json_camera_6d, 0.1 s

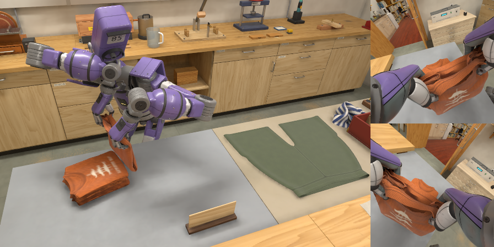R -325 -1 1179, 23 74 63, -79 52 -32, 2, tips 12 42 122, 20 58 125, 5 60 125, -13 54 122. L -248 72 1097, 4 57 82, 81 -50 31, 1, tips 18 -39 124, 22 -56 126, 3 -54 125, -13 -48 122. Base. Camera 1721, 2 -81 -58
{"right": {"position": [-0.325, -0.001, 1.179], "rotation": [0.566, 0.427, -0.705, -0.792, 0.518, -0.322], "gripper": 0.002, "thumb": [0.012, 0.042, 0.122], "index": [0.020, 0.058, 0.125], "middle": [0.005, 0.060, 0.125], "ring": [-0.013, 0.054, 0.122]}, "left": {"position": [-0.248, 0.072, 1.097], "rotation": [-0.588, -0.647, 0.485, 0.808, -0.503, 0.308], "gripper": 0.001, "thumb": [0.018, -0.039, 0.124], "index": [0.022, -0.056, 0.126], "middle": [0.003, -0.054, 0.125], "ring": [-0.013, -0.048, 0.122]}, "base": [0.000, 0.000, 0.000]}

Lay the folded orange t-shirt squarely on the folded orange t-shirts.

{"right": {"position": [-0.335, 0.003, 1.174], "rotation": [0.565, 0.428, -0.705, -0.787, 0.534, -0.307], "gripper": 0.000, "thumb": [0.021, 0.077, 0.101], "index": [0.020, 0.035, 0.114], "middle": [0.005, 0.046, 0.119], "ring": [-0.013, 0.054, 0.122]}, "left": {"position": [-0.257, 0.076, 1.092], "rotation": [-0.586, -0.646, 0.490, 0.808, -0.513, 0.290], "gripper": 0.000, "thumb": [0.021, -0.080, 0.099], "index": [0.019, -0.030, 0.112], "middle": [0.005, -0.042, 0.118], "ring": [-0.012, -0.049, 0.121]}, "base": [0.000, 0.000, 0.000]}
